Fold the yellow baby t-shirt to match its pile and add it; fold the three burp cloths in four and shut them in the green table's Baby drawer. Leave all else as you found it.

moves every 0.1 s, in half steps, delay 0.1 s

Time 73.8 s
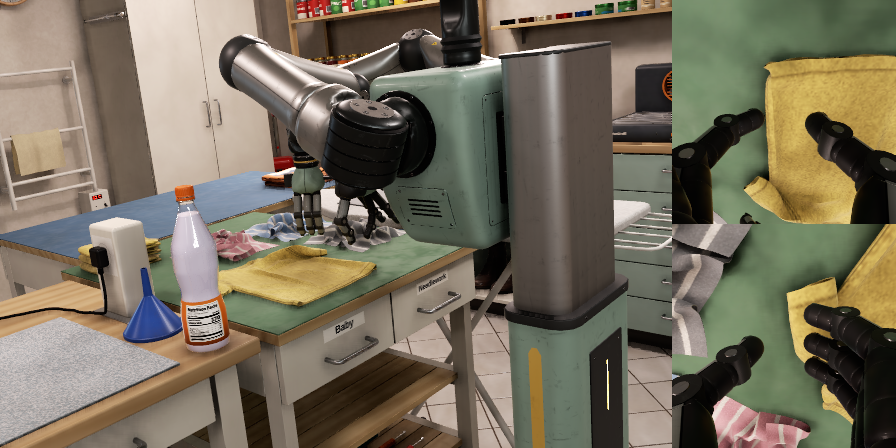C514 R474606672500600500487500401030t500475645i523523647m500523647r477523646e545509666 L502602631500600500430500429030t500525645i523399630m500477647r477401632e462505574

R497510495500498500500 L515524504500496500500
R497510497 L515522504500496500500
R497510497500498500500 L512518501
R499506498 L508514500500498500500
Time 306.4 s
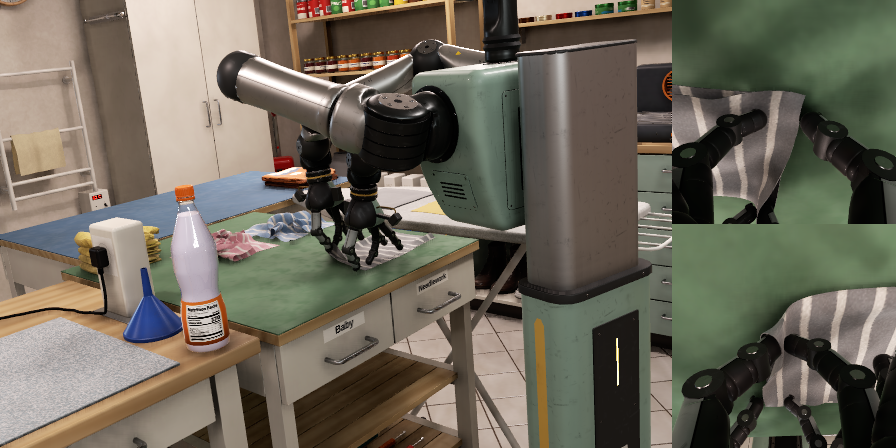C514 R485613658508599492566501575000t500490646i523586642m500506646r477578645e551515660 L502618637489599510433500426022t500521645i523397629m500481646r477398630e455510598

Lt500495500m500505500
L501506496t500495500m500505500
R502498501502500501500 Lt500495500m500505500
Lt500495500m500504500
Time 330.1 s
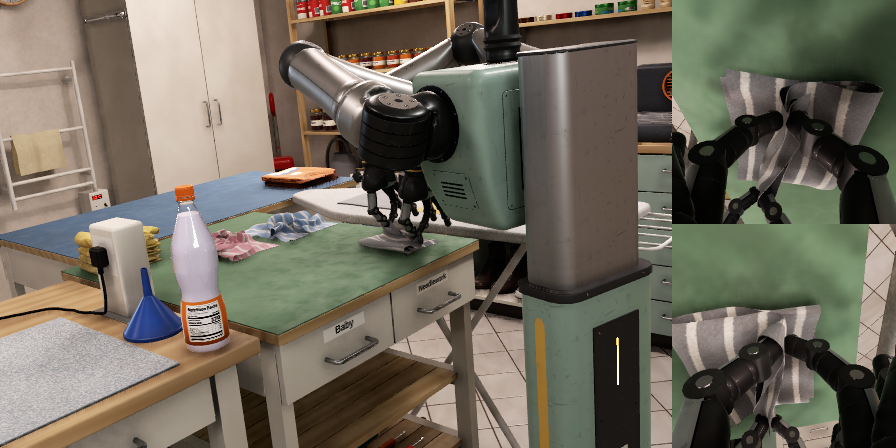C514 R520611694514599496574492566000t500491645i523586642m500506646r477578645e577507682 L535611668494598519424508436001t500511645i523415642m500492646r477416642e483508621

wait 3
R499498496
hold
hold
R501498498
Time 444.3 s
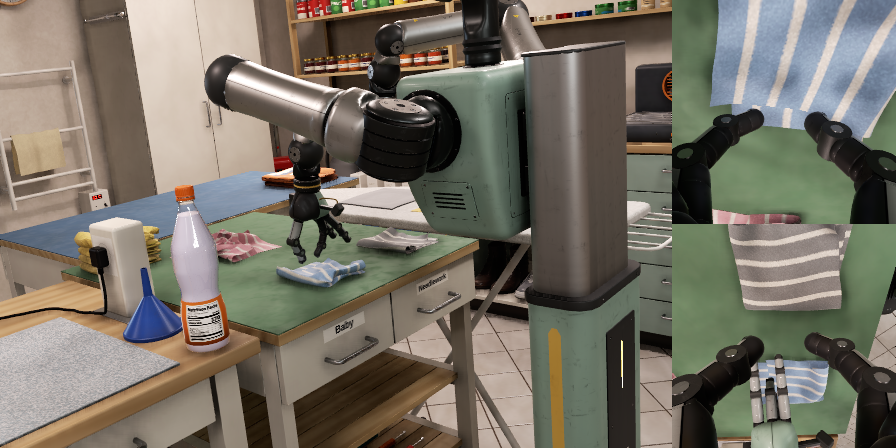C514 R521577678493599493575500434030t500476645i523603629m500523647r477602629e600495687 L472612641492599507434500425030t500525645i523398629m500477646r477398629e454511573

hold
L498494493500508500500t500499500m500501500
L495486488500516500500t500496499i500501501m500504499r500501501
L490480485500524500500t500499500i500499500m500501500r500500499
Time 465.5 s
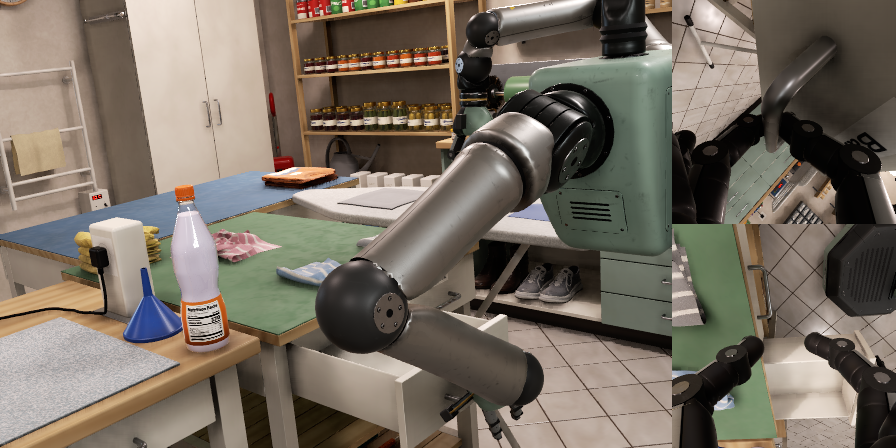C514 R567577641493599493574500433030t500476645i523603629m500523647r477602629e646495650 L547648534496550586452423543000t500502642i523415642m500492647r477423645e503569433

Lt500500501i500491494m500509496r500484491
Lt500507503i500491493m500499500r500484491
Lt500511502i500491493m500496499r500486490
Lt500514502i500491493m500492499r500489492
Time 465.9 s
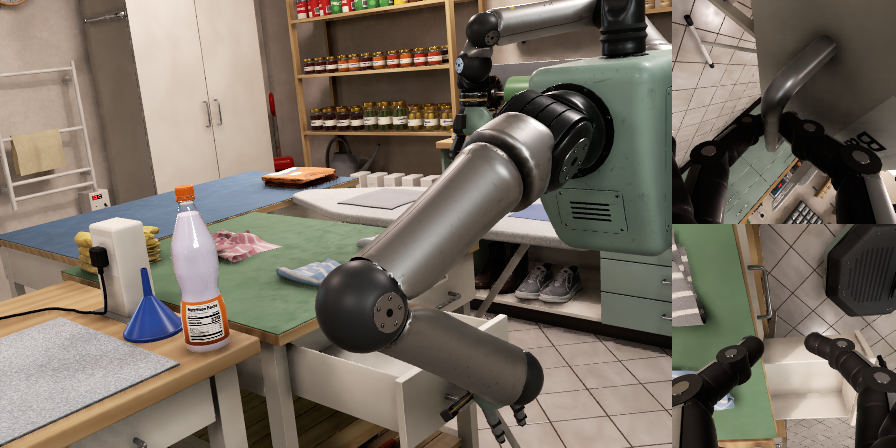C514 R567577641493599493574500433030t500476645i523603629m500523647r477602629e646495650 L547648534497550586452423543000t500505643i523407637m500490648r477408637e503569433

Lt500515501i500492494m500489498r500492493
Lt500514501i500495496m500486498r500495496
Li500498498m500489499r500497498
Lt500509501m500496501
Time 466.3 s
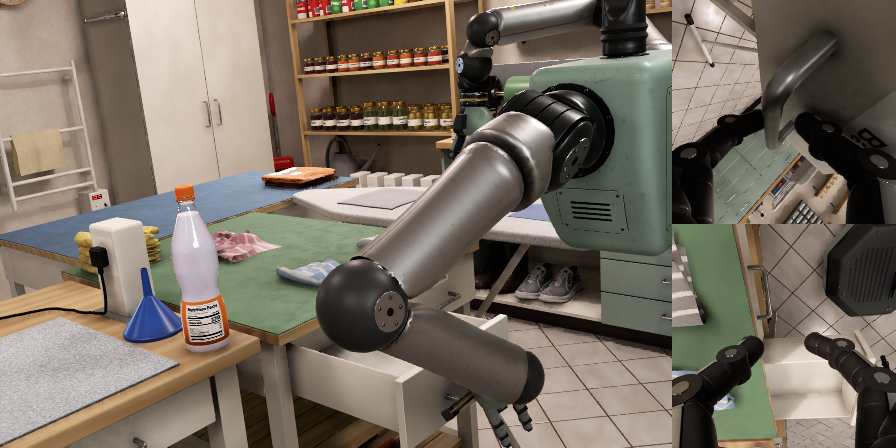C514 R567577641493599493574500433030t500476645i523603629m500523647r477602629e646495650 L547647534497550586452423543022t500518644i523398630m500478646r477399630e503569433

Lt500509501
Lt500509501i500498498m500502501
Lt500508501i500497497m500502500
L500498500t500507501
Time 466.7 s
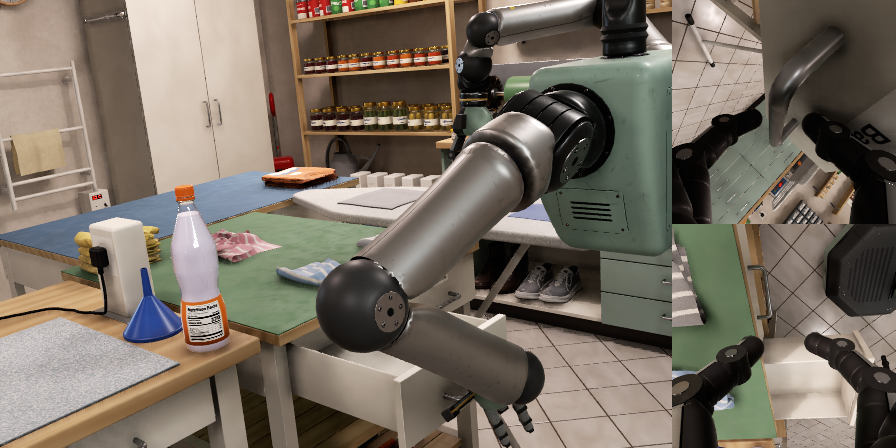C514 R567577641493599493574500433030t500476645i523603629m500523647r477602629e646495650 L547647534497550586452423543030t500524644i523400631m500476647r477397629e503569433

Lt500506501
Li500496497
hold
Li500498498
hold
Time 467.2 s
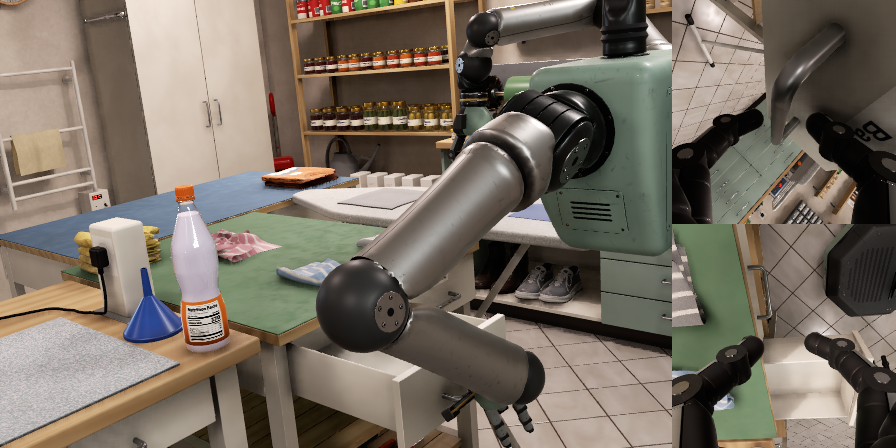C514 R567577641493599493574500433030t500476645i523603629m500523647r477602629e646495650 L547647534497550586452423543032t500526644i523397629m500477647r477397629e503569433

Lt500504502
L500496494t500503502
L499492487
L501488482500498500500
L503486476t500499500
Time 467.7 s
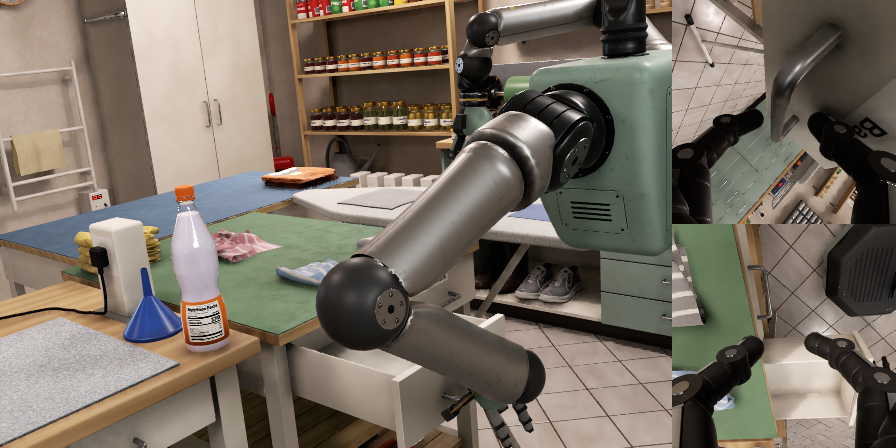C514 R567577641493599493574500433030t500476645i523603629m500523647r477602629e646495650 L547646532496550586452423543034t500528646i523397629m500477647r477398629e503567431

L503486476t500497499
L502488480t500496499
L503490484t500497499
L503492488
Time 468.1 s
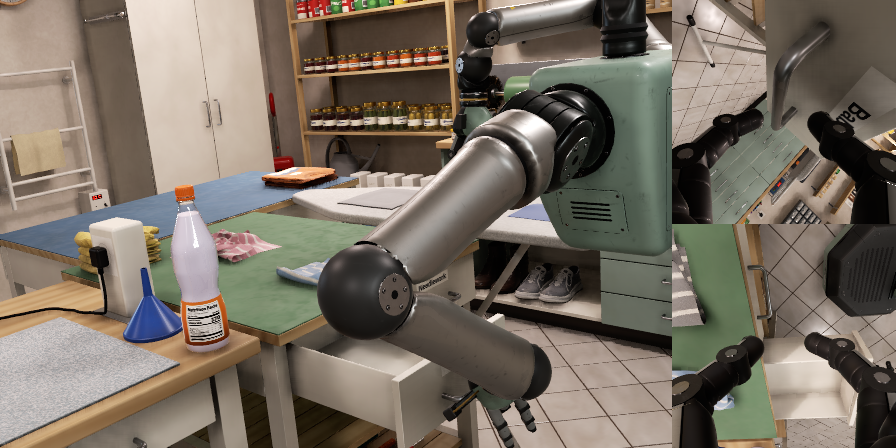C514 R567577641493599493574500433030t500476645i523603629m500523647r477602629e646495650 L547644528496550586452423542032t500527646i523397629m500477647r477398629e504563428

hold
hold
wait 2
L501498498
R502492499e498492499 L501492498e500492500
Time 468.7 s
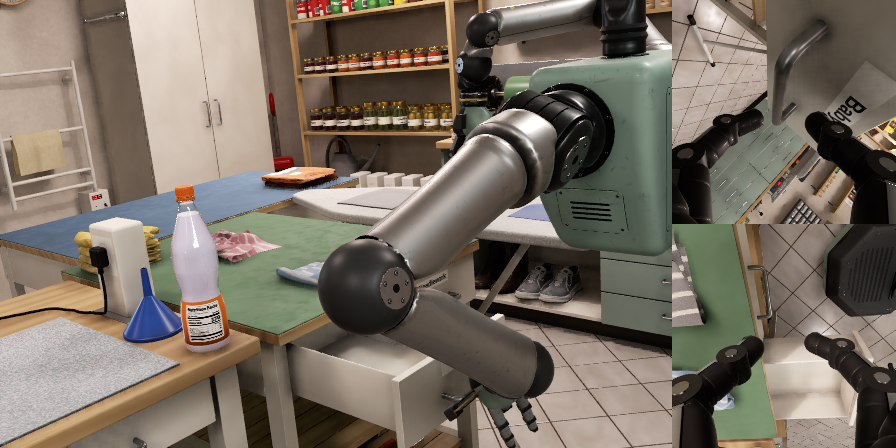C514 R567577641493599493574500433030t500476645i523603629m500523647r477602629e646495650 L547643527496550586452423542031t500525645i523397629m500477647r477398629e505562427

R502480499e498482499 L502480501e500482500
R502468499e498470501 L502468501e499470502
R502458499e498460501 L502460499e500460500
R502450501e498454499 L501450498e501452498
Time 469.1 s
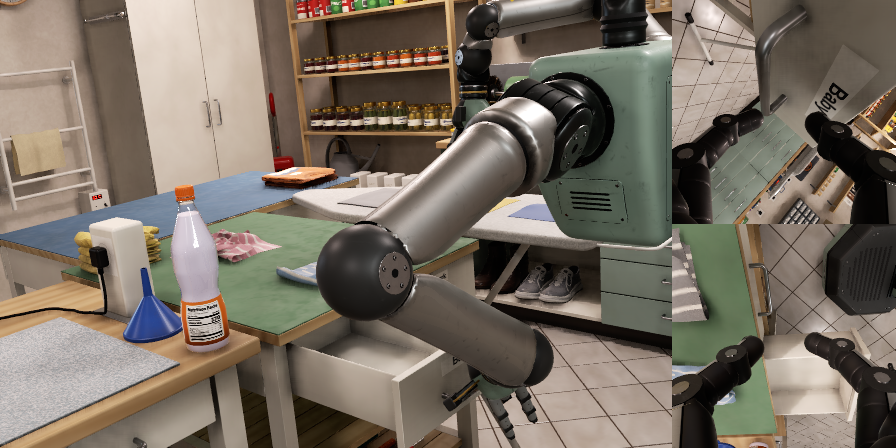C514 R567571641493599493574500433030t500476645i523603629m500523647r477602629e646492649 L547638527496550586452423542031t500525645i523397629m500477647r477398629e505558427

R502448501e499454498 L501448498e501450496
R502450499e499456498 L502452499e501454498
R502456499e498458499 L502456499e500458500
R502458499e498460501 L502456501e500460500
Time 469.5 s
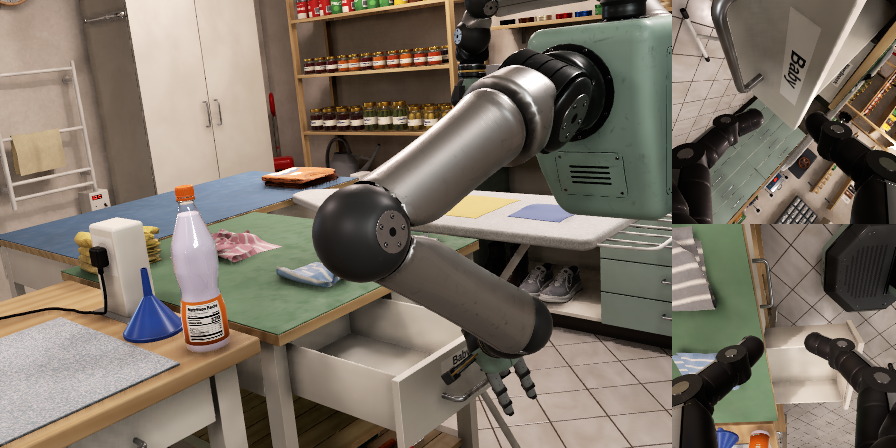C514 R567560641493599493574500433030t500476645i523603629m500523647r477602629e646481649 L547627527496550586452423542031t500525645i523397629m500477647r477398629e505547426

R502462499e498462501 L502460501e499462502
R502460499e498460501 L502462501e499462502
R502456499e498458499 L502456499e500458500
R502458499e498458499 L502458499e500458500
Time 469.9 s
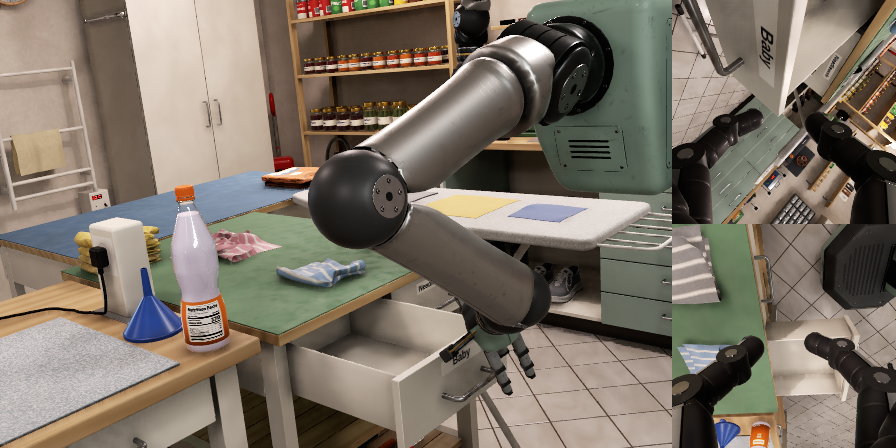C514 R567552641493599493574500433030t500476645i523603629m500523647r477602629e646473649 L547618527496550586452423542031t500525645i523397629m500477647r477398629e505538427

R502458499e498460501 L501458498e500460500
R502460499e498460501 L502460499e499462502
R502460501e498460501 L502460501e499460502
R502456501e498458499 L502456501e500458500
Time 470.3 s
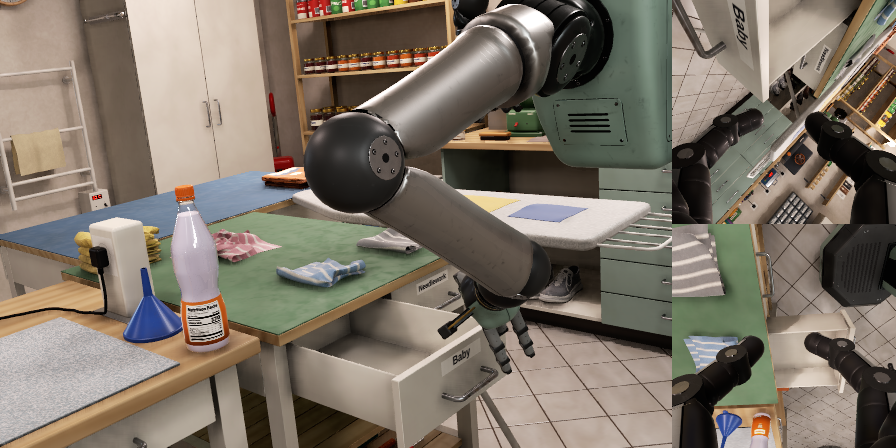C514 R567543641493599493574500433030t500476645i523603629m500523647r477602629e646463649 L547609527496550586452423542031t500525645i523397629m500477647r477398629e505529427

R502456499e498458499 L501458498e500458500
R503466497e498462501 L501466498e499466504
R502480499e497472503 L502478499e498478506
R502490501
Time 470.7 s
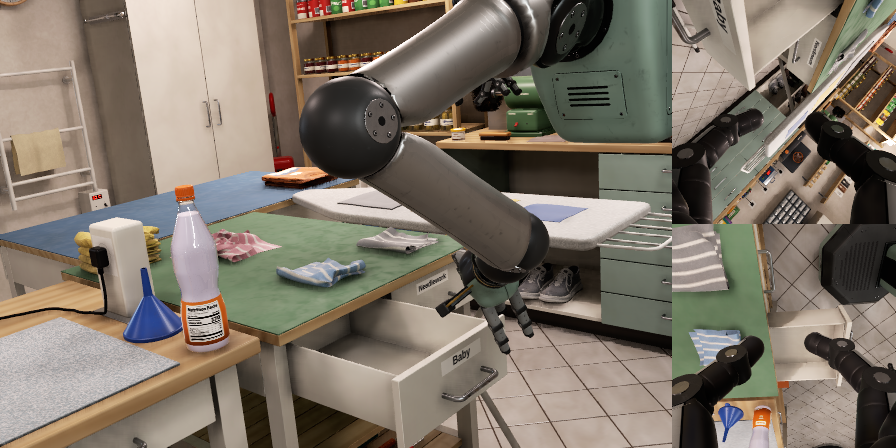C514 R567534641493599493574501433030t500476645i523603629m500523647r477602629e646453649 L547601527496550586452423542031t500525645i523397629m500477647r477398629e505519427

hold
R502498499
hold
hold
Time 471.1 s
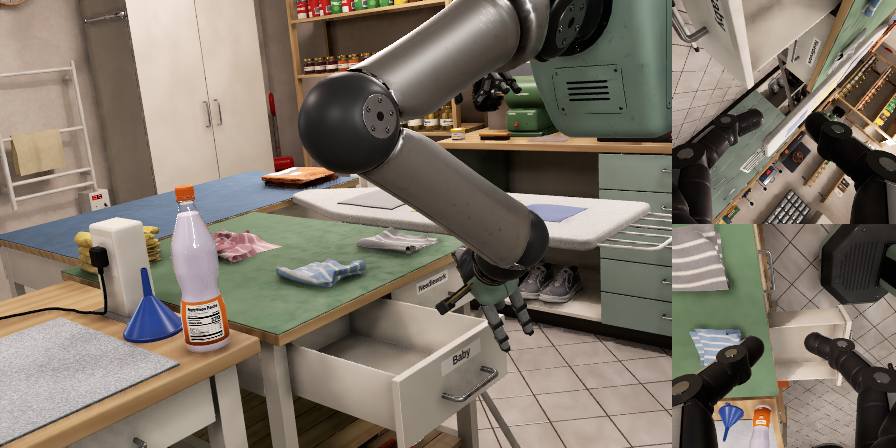C514 R567534641493599493574500433030t500476645i523603629m500523647r477602629e646453649 L547601527496550586452423542031t500525645i523397629m500477647r477398629e505519427

L485500515494498498500
L464504531488496497500
L447506545485494496500
L438508555481492493500
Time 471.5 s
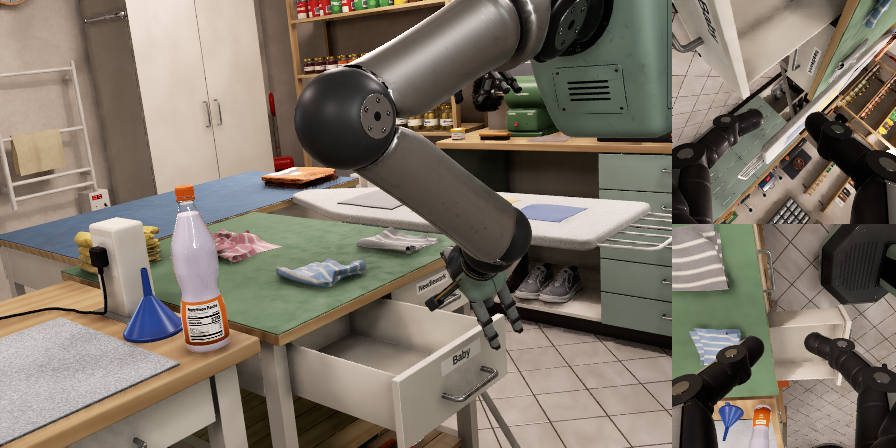C514 R567534641493599493574501433030t500476645i523603629m500523647r477602629e646453649 L540602533495556582449428546031t500525645i523397629m500477647r477398629e503518429

L437506559479492492500
L443502554479494494500
L448498551478498498500
L453496549476504503500
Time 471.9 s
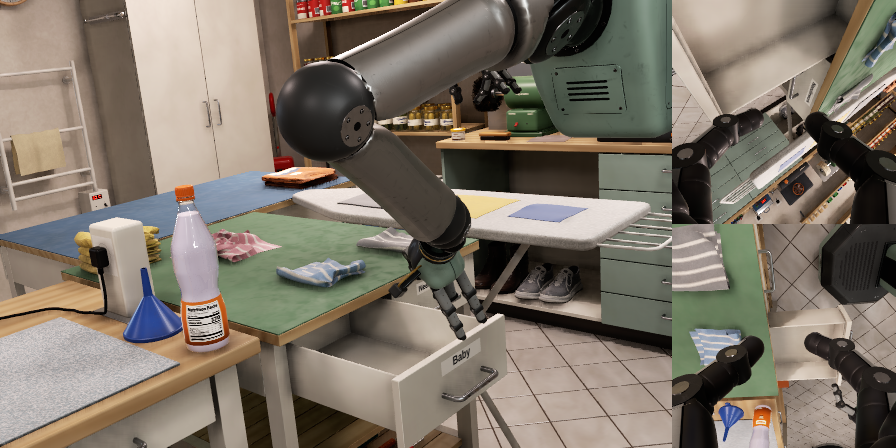C514 R567534641493599493574500433030t500476645i523603629m500523647r477602629e646453649 L528603543494567574443437553031t500525645i523397629m500477647r477398629e499516432

L455494547473512507500
L459490547472516509500e455490570
L466488544472516511500
L468486545470518510500
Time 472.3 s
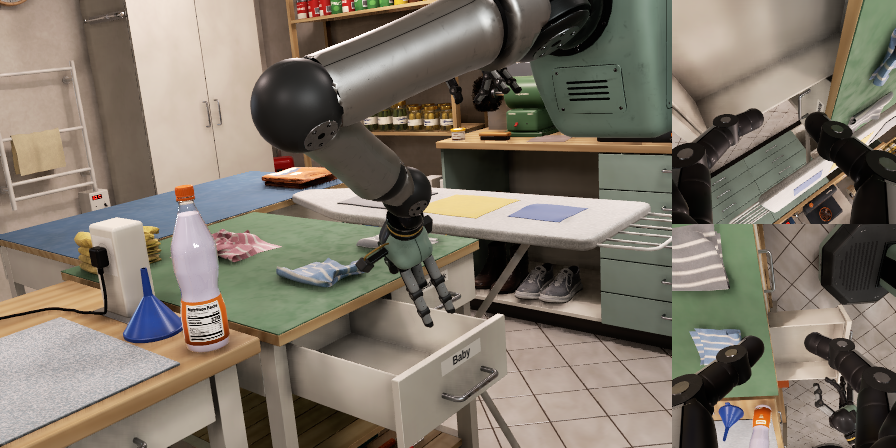C514 R567534641493599493574500433030t500476645i523603629m500523647r477602629e646453649 L517601555495581559453446570031t500525645i523397629m500477647r477398629e489514448

L473484544470518510500
L475484543472516511500
L477482543472516511500
L476480545469518512500
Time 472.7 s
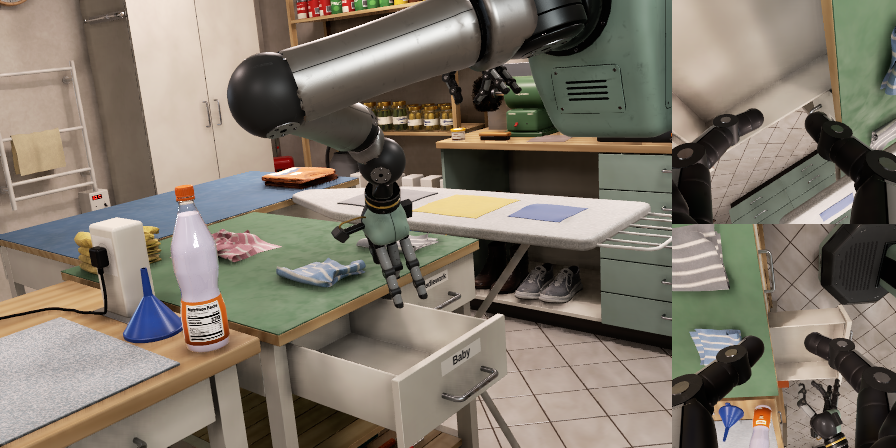C514 R567534641493599493574500433030t500476645i523603629m500523647r477602629e647453649 L510598565495591542466459585031t500525645i523397629m500477647r477398629e480511471

L476480545469518512500
L478482546470516510500
L476480547470516510500e503466618
L474480547472518509500e511452612
